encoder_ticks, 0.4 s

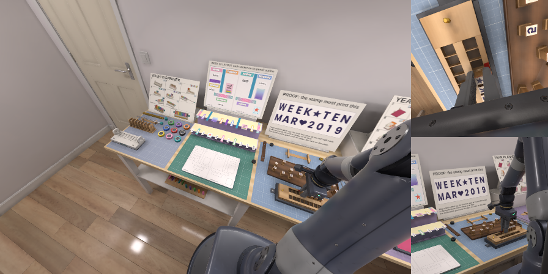R joints 24 34 103 0 43 67, 414 -160 43, 1 0 -100, 100 -2 1, 14. Torso joints 465. Base. Camera 16 181 686, 65 24 -72, 35 -94 0
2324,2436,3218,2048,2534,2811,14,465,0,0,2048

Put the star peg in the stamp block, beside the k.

2323,2435,3219,2047,2534,2811,24,465,0,0,2048
